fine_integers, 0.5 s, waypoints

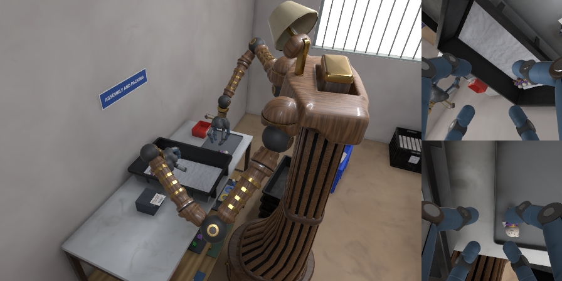R 464 -317 926, 9 20 -98, -80 -56 -19, 56, tips 0 -38 179, 38 0 179, 0 38 179, -38 0 179. L 578 194 1096, -9 -64 -76, 20 74 -65, 81, tips 0 51 179, 51 0 179, 0 -50 179, -51 0 179. Base. Camera 107 1251 2067, 21 -79 -58, -97 -25 0
46449,-31730,92610,-25973,13347,186,5613,0,-3806,17915,3750,33,17910,-10,3767,17906,-3780,-2,17901,57842,19412,109606,-3373,-29123,10798,8149,0,5063,17916,5117,31,17880,6,-5046,17906,-5092,-10,17884,0,0,0

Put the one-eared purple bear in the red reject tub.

42853,-34854,87646,-26155,13541,998,5596,0,-3809,17921,3790,33,17924,-9,3754,17911,-3735,-2,17894,57844,19340,109617,-3373,-29118,10802,8196,0,5110,17954,5163,32,17886,6,-5082,17915,-5169,17,17844,-10,-5,-3
